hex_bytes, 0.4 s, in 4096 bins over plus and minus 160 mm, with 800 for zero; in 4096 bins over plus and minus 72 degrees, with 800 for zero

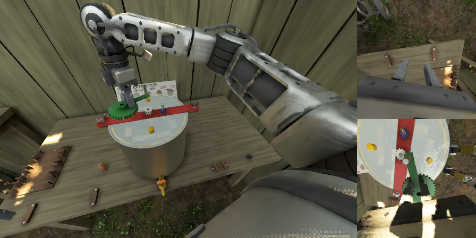R -165 237 331, 0 100 0, 64 0 -77, 17. L -553 473 61, 0 100 -1, -99 0 14, 40. Base. Head -28 44. Camera 668, 0 69 72, 100 0 0

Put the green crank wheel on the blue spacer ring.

809802801800800800FFC7FB801802800800800A1EA797B768D800800
